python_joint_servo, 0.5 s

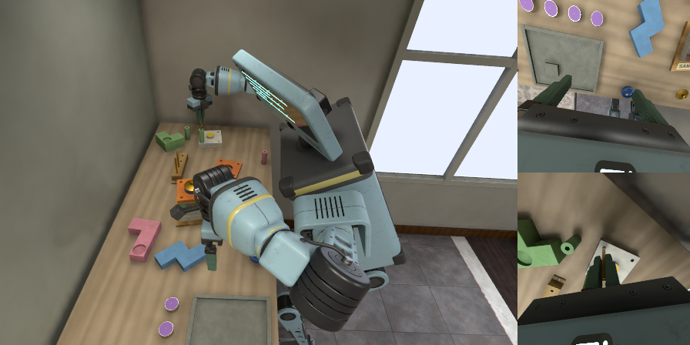R joints 127 60 -94 64 92 -93 44, 572 -531 916, 0 0 -100, -64 -77 0, 7. L joints 15 124 38 126 127 -85 50, 364 296 1058, 0 0 -100, 0 -100 0, 110. Torso joints 357. Base. Camera 275 786 1717, 0 -77 -64, -100 -5 7
right.servo_j([2.217, 1.047, -1.638, 1.122, 1.612, -1.622, 0.773])
right.gripper.move(0.007)
left.servo_j([0.260, 2.165, 0.665, 2.201, 2.217, -1.479, 0.880])
left.gripper.move(0.110)
torso.move(0.357)
base.move(0.000, 0.000, 0.000)

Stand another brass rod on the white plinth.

right.servo_j([2.193, 1.045, -1.637, 1.117, 1.611, -1.603, 0.769])
right.gripper.move(0.000)
